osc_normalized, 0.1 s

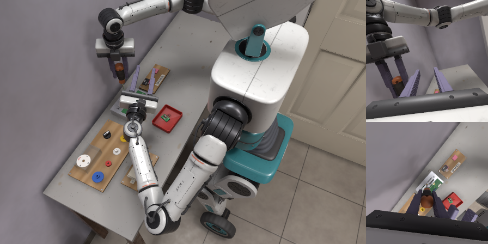R 526 81 985, 6 1 -100, -84 -54 -6, 33. L 430 45 1018, 37 -93 5, -91 -37 -20, 47. Base. Camera -59 656 1887, 25 -47 -85, -88 -47 -1

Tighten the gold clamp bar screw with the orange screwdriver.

[-0.003, -0.002, 0.000, 0.018, 0.000, -0.318, 0.99, 0.000, 0.000, 0.000, 0.000, 0.000, 0.000, 0.27, 0.000, 0.000, 0.000]
